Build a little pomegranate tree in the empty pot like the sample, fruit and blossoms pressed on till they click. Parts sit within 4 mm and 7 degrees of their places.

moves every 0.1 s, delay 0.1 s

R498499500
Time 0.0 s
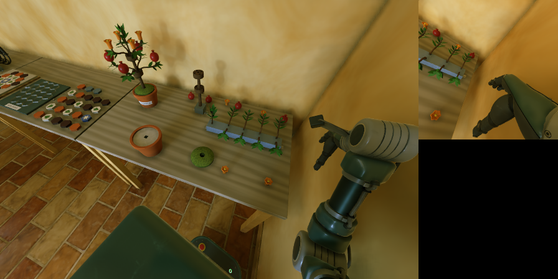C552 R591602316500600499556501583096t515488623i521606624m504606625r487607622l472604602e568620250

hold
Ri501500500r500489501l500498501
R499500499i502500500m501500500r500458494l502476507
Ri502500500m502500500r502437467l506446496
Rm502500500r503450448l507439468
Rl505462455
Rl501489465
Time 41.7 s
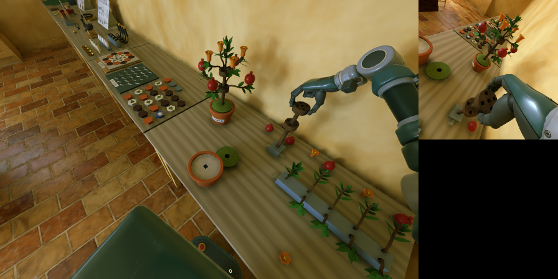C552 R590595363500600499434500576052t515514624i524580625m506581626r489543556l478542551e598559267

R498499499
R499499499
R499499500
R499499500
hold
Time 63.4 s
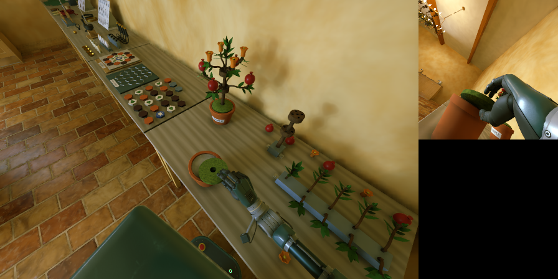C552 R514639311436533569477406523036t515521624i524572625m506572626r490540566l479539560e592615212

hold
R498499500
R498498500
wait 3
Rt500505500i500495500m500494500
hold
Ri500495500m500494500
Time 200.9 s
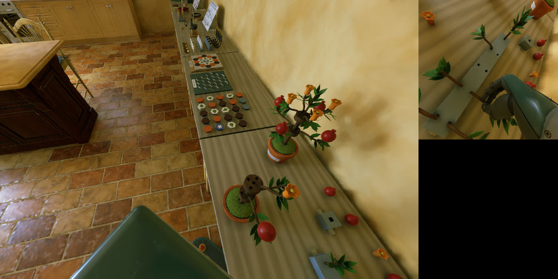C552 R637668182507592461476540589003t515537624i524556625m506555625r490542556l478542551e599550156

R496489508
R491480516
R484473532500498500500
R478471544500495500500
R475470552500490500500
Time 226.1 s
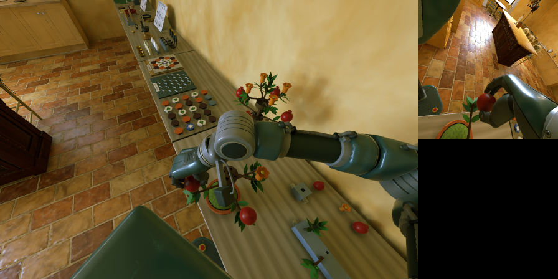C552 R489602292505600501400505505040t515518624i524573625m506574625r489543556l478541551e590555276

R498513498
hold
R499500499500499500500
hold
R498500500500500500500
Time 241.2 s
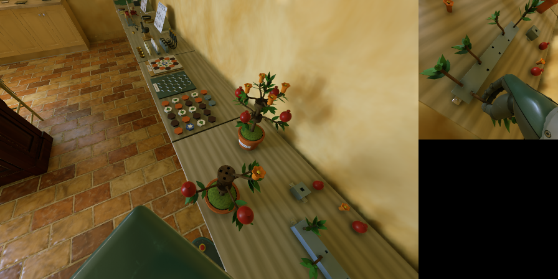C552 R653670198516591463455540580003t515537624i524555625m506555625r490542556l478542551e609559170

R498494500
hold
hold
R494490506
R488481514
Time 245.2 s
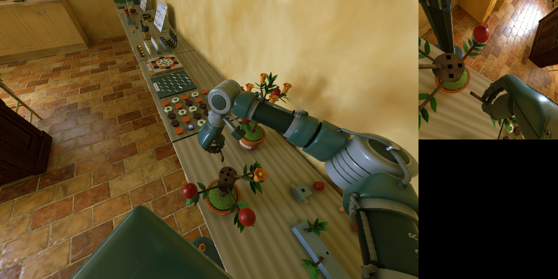C552 R508616330539590518415543470003t515537624i523555625m506555625r490543556l478542551e576564284

R501508479
R505502485
hold
hold
hold
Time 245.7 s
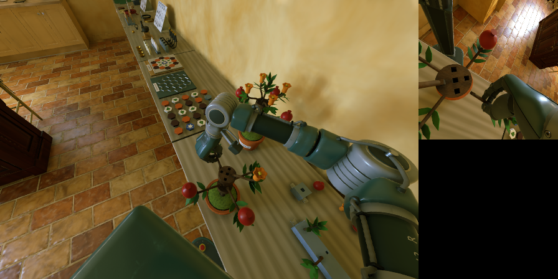C552 R507620324538590519414542470003t515537624i523555625m506555625r490543556l478542551e577567283

hold
hold
hold
R500501498
hold
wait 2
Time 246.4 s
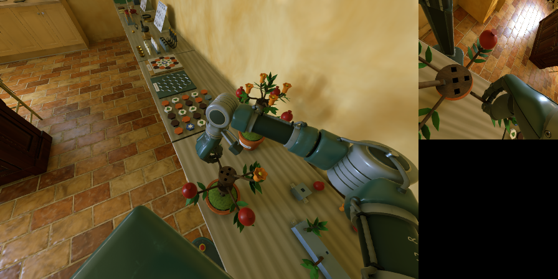C552 R508620323538590519414542470003t515537624i523555625m506555625r490543556l478542551e578567283

R501500491
R503501484
R504502480501499499500
R504501482
R503501486
R501501491
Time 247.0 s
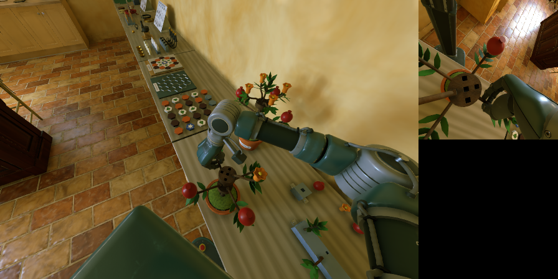C552 R509620317539590520415543470003t515537624i523555625m506555625r490543556l478542551e581568281

hold
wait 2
R499499499
hold
R499500500
R498501500
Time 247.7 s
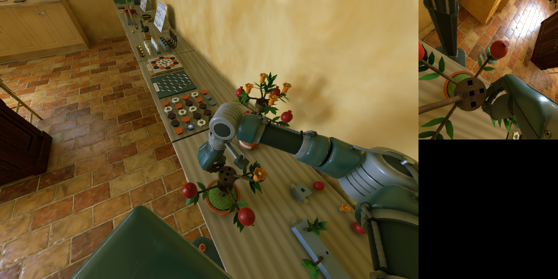C552 R510621315539590520415543470003t515537624i523555625m506555625r490543556l478542551e583568280

R498503500
R499504500
R499505500
R499504499
R499503499
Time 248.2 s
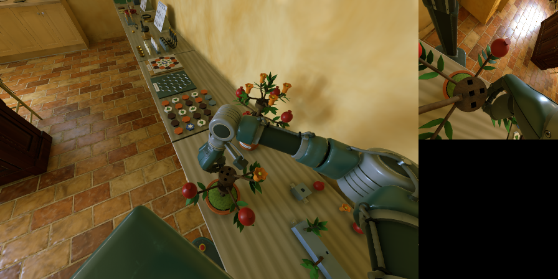C552 R510622315539590520415543470003t515537624i523555625m506555625r490543556l478542551e582569280

hold
hold
hold
R499502499
R499505499
R499507499
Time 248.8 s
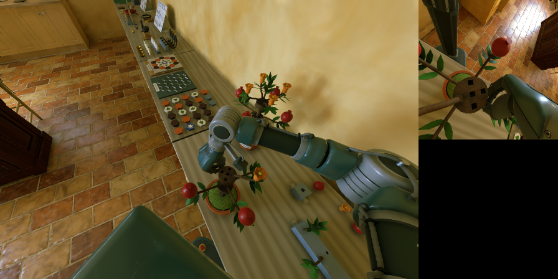C552 R510624315539590520415543470003t515537624i523555625m506555625r490543556l478542551e582569279

R499508500
R498506500
R498505499
hold
hold
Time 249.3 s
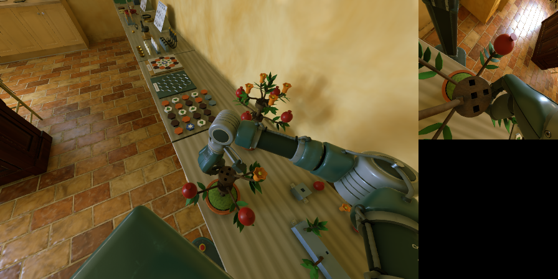C552 R510627315539590520415543470003t515537624i523555625m506555625r490543556l478542551e582571279

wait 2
Rt501510497i499494498m500496498
Rt500503499i500498499m500499499
Rt500499500i500501500m500501500
Rt500499500i500502500m500501500
Rt500498500i500502500m500502500
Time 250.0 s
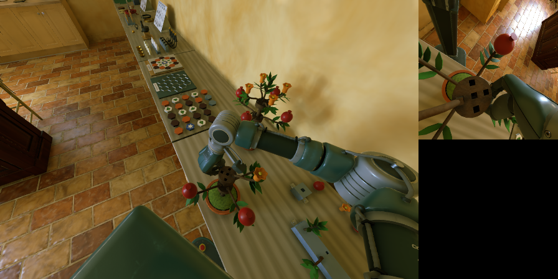C552 R510627315539590520415543470005t515536624i524555625m506556625r490543556l478542551e582571279

Rt501498500i500502500m500502500
Rt501494500i500507500m500507500r500499502l500499501
Ri500508500m500507500r500498504l500499504
Rt500496500i500506500m500506500r501497505l500499503
Rr500499506l501499505
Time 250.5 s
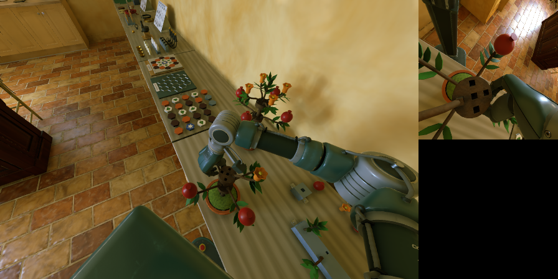C552 R510627315539590520415543470015t515531624i524561625m506561625r490542557l478541551e582571279

R498498500
R495493501r500500504l500500503
R491487502l500500502
R489484502r500500502
R489484502
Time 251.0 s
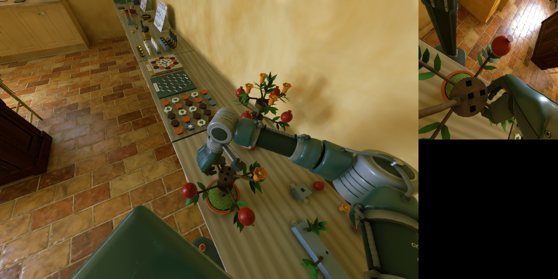C552 R508624316539590520415543470022t515529624i524565626m506565625r490540565l478540558e581570280

R493490501r500500501l501500501
hold
hold
R511497503500501500500i500499500l500499501
R523494507500503500500t500504499i500497499m500498499r500500499l500499500
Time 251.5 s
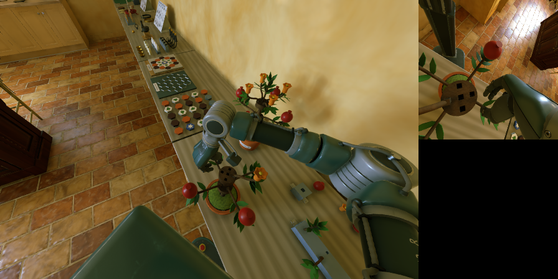C552 R506620316539590520415543470022t515529624i524565626m506565625r490540566l479540559e579568282

R538490512500508500500t500502500i500498500m500498500r499500500e525492485
R546489514500514501500t500504500i500498500r500500499e529490481
R549488515500521501500t500508498i499496499m500497499r500500498l500501498
R547489514501526501500t499500500i500499500m500499500r500500501l500501500
R543490514501529501500t500497501i500501501m500500501r500500501l500500501
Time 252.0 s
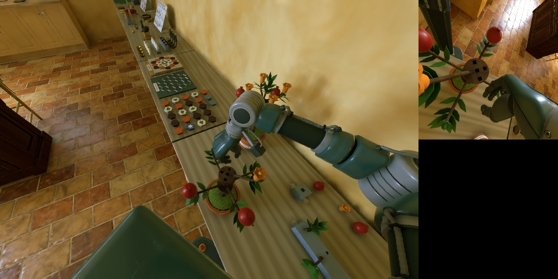C552 R524616322541590512410542486014t515534624i523562625m506563625r490540565l479539559e590564274

R542490514501530501500i501503501
R541490514500530501500i500501500
R541490514501530502500t500499500
R541490514501530502500
R542491512501530501500
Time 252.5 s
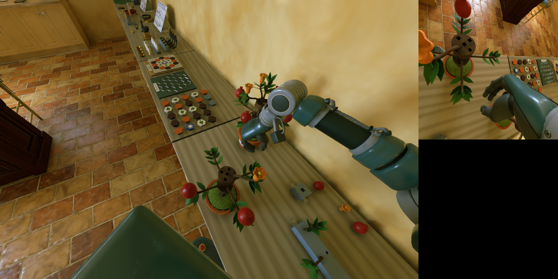C552 R544611328540591494413540528017t515531624i524563626m506563626r490540566l478539560e600562265

R543492509501530500500e513492484
R544494505502531500500e515493480
R544496499502531501500e516497476
R543499493502530501500e516499474
R541503486502530500500
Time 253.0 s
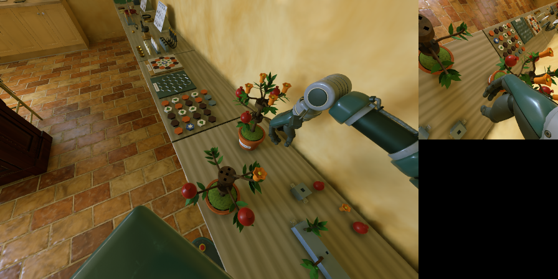C552 R569607331528593476443537573018t515530624i523563625m506563626r490540566l478539560e608560255

R538506480502530500500
R533509473502530500500
R528512468501530500500
R522514465501530499500
R518515463501530499500
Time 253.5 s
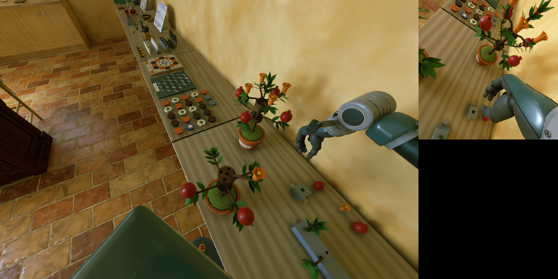C552 R587611320512594468488533593018t515530624i523563625m506563626r490540566l478539560e616561237

R515516461502531499500
R513517460502531499500
R512517460501531499500e504503463
R511517460501530499500e502502465
R511517460501530499500e501501464
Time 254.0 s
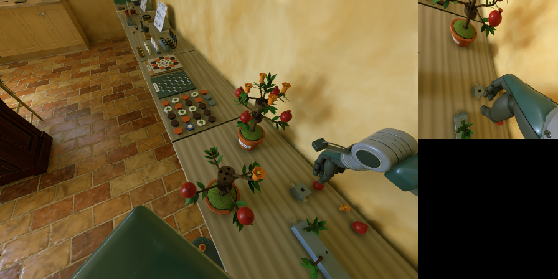C552 R595619301496595469538530587018t515530624i523563625m506563626r490540566l478539560e619564218

R511518459501530499500
R512517459501531499500
R512517459500531498500
R511517459500531498500
R511517459500530498500
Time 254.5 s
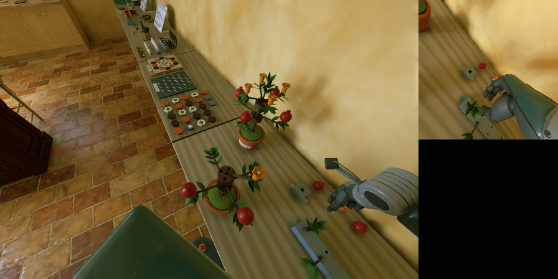C552 R601628281483596477578528556018t515530624i523563625m506563626r490540566l478539560e619565201

R511517459500530498500
R511517459500531498500
R510517459500531498500
R510517459499530498500
R510517460499530498500
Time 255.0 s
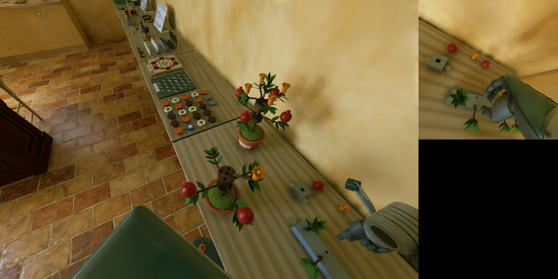C552 R607637261477597489597524509018t515530624i523563625m506563626r490540566l478539560e616564187

R511517460499531498500
R511517459499531498500
R511517458499530498500
R510517459498530499500
R510517459498530499500
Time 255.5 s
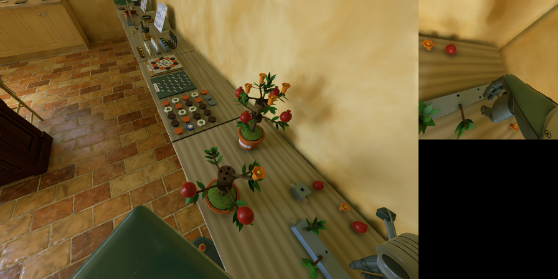C552 R613646241477597500588521458018t515530624i523563625m506563626r490540566l478539560e612561176

R510517459498530499500
R511517457498529498500
R511518455498526499500
R511520453499521499500
R510522457499514500500
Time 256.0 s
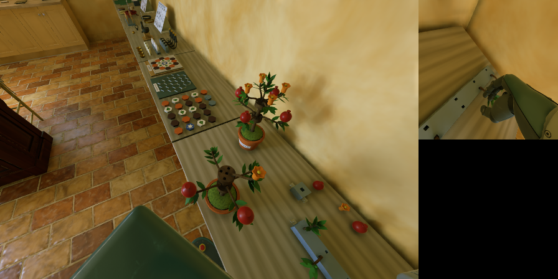C552 R619655220481598508557518420018t515530624i523563625m506563626r490540566l478539560e609557169

R508523465499508500500
R503523480500503500500
R499520492
R497512499
R498504501
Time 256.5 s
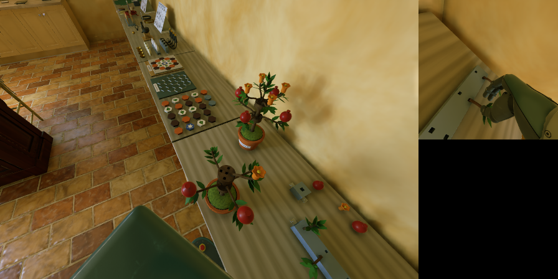C552 R623666206482598511545518412018t515530624i523563625m506563626r490540566l478539560e608556167

hold
hold
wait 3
R498499501
hold
hold
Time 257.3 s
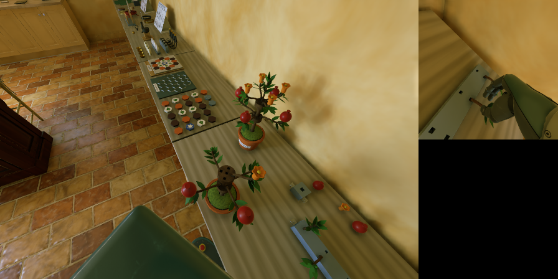C552 R623668206482598511545518413018t515530624i523563625m506563626r490540566l478539560e608557168

hold
R498507502
R497515503500501499500
R496517503
R497513502
R497509501
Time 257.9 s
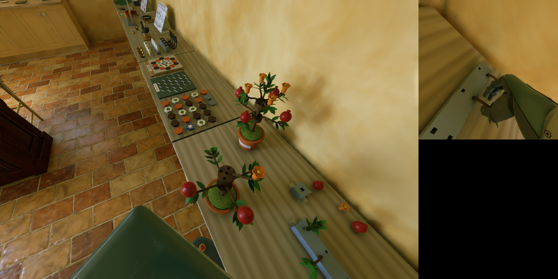C552 R622673207483598511545517412018t515530624i523563625m506563626r490540566l478539560e609560170

R497507500499500500500
R498504500
hold
hold
hold
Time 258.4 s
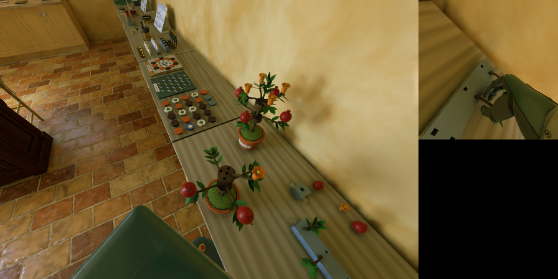C552 R622676207483598510545517412018t515530624i523563625m506563626r490540566l478539560e610563172

Rt500505500i500495500m500494500
R499499499
Rt500505500i500495500m500494499
Rt500504500i500495500m500494499
Rt500504500i500495500m500494500
Rt500501500i500497500m500499500
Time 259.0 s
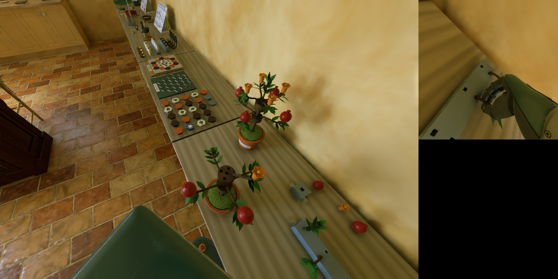C552 R622676207483598510545517412006t515535625i524557626m506556626r490540566l478539560e610562172

Rt500506497i499497498m500498498r500500499l501500499
Rt501512496i499496498m500496497r500500497l501500497
Rt501515494i499494497m500494496
Rr500500497l501500497
Ri498493498m499494497r500500497l501500497
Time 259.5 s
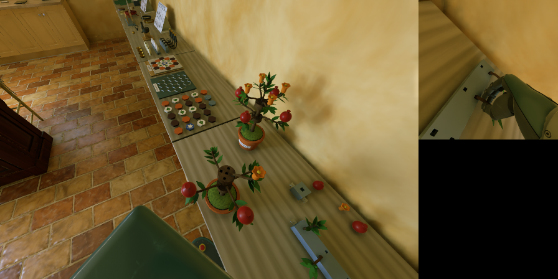C552 R622676207483598510545517412004t516537624i524556625m506555625r490540563l479539557e610562172

Rt501513496m499493497
Ri498492497r500500497l500500498
Rl500500498
Ri499493497r500501497
hold
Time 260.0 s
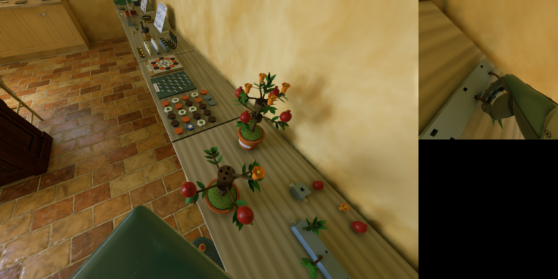C552 R622676207483598510545517412003t515537624i523556625m506555625r490540560l479539554e610562172

R499498500m500494497l500501499
R499496500
R499491500r499501499l500501499
R498486500
R498483500
R498483500r500501499l500501499
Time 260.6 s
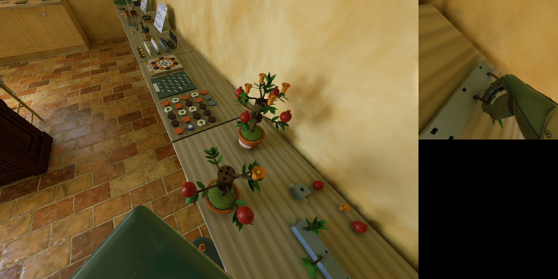C552 R622673207483598510545517412003t515537624i523556625m506555625r490541557l478540552e609561171

R499488500
hold
hold
hold
hold
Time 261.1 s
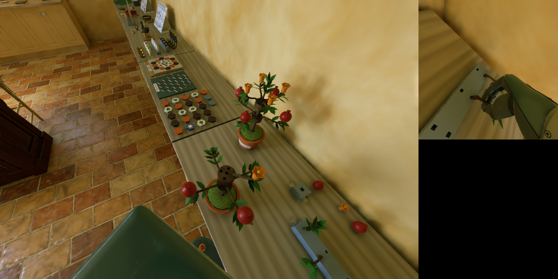C552 R622668207483598510545517412003t515537624i523556625m506555625r490542556l478541551e609558169

R497489505
R494478513500498500500
R490469526500492500500
R486467536500485500500
R486467541500478500500
R486469540500473500500
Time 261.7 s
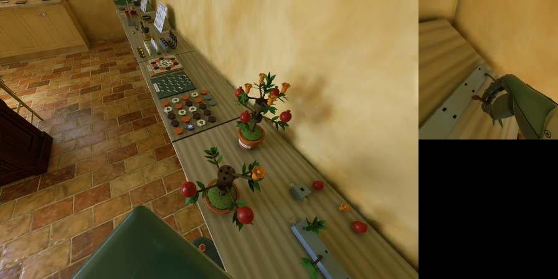C552 R619658216482598508553517417003t515537624i523556625m506555625r490542556l478541551e609557169

R487471537500470500500
R487472536500469500500
R487472535500468500500
R487472536500468500500e506500509
R487472535500469500500e506498510
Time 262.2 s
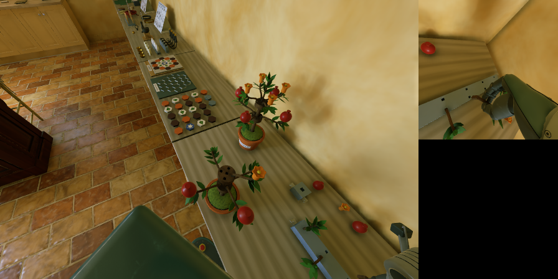C552 R612643235480598498587517454003t515537624i523556625m506555625r490542556l478541551e611559173

R487471536500469500500
R486472535500469500500
R485472535500468500500
R485472535500469500500
R485472535500469500500
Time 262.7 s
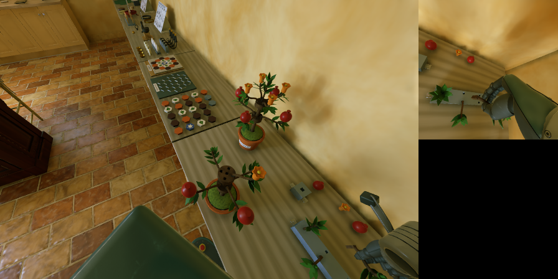C552 R607629252484598487598516506003t515537624i523556625m506555625r490542556l478541551e614560180

R484472535500469500500
R483472534500468500500
R481473534500468500500
R479473533500469500500
R477474533500469500500
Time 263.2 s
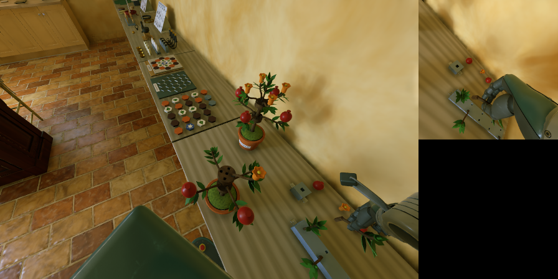C552 R600616268493598480584517552003t515537624i523556625m506555625r490542556l478541551e617560190

R476475532500469500500e505493524
R474476531500469500500
R472476530500469500500
R469478528501468500500
R467479527501468500500
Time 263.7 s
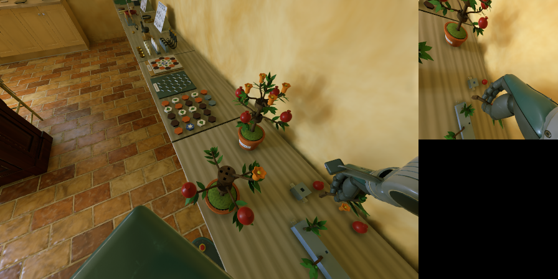C552 R588602285505598479540517590003t515537624i523556625m506555625r490542556l478541551e620558204

R464481525500469500500
R462483524500469500500
R461485522500469500500
R460487520500469500500e496494533
R458489518501469500500
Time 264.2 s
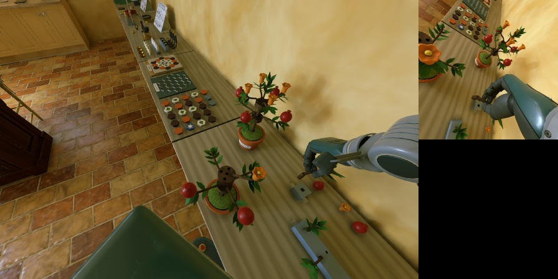C552 R571593298516598485486517598003t515537624i523556625m506555625r490542556l478541551e620557221

R456491516501469500500
R455493513500469500500
R454495512500469500500
R454497510500469500500
R453499508501469500500
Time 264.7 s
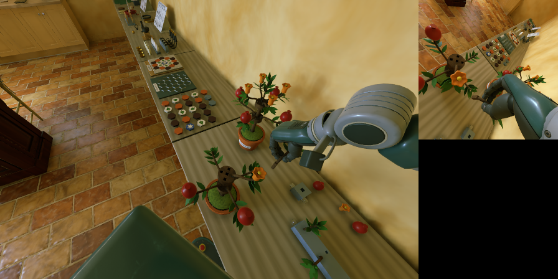C552 R550589307522598495438517576003t515537624i523556625m506555625r490542556l478541551e616556240

R450501506501472500500
R447503506500476500500
R450508506500484500500
R459513506500491500500e479505529
R474518503e490507514
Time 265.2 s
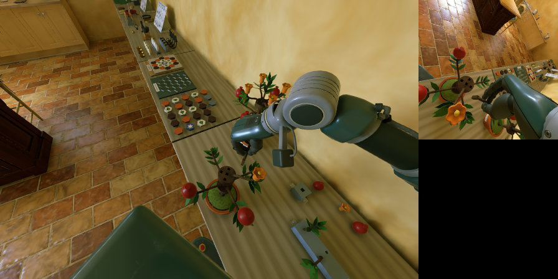C552 R526590311522597506411518542003t515537624i523556625m506555625r490542556l478541551e605558260

R488519500
R497513499
R499505499
hold
hold
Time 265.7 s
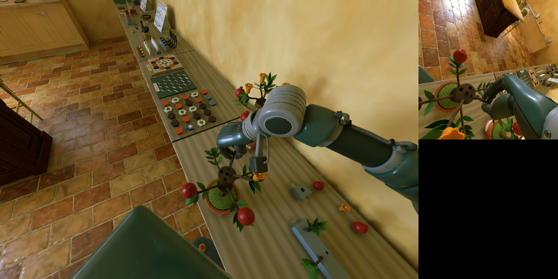C552 R520597312522597506410517539003t515537624i523556625m506555625r490542556l478541551e602560264

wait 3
R498500499
hold
hold
Ri499494498m499493497r500501499
hold
hold
R498503500501500500500
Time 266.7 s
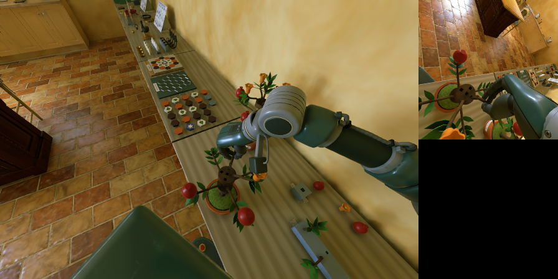C552 R519597312521597506410517539003t515537624i524556625m506555625r490543556l478541551e602560264

R497505499502500499500
R497506499
R498505499
R498505500
R499504500
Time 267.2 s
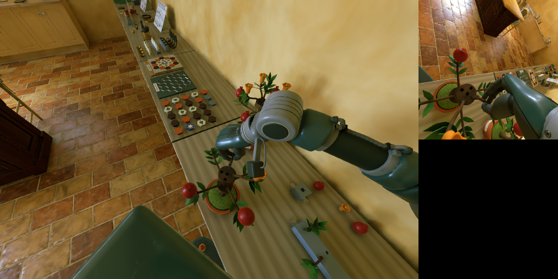C552 R519599312522597508410517540003t515537624i524556625m506555625r490543556l478541551e602561263

R498503500
hold
hold
hold
R499502499
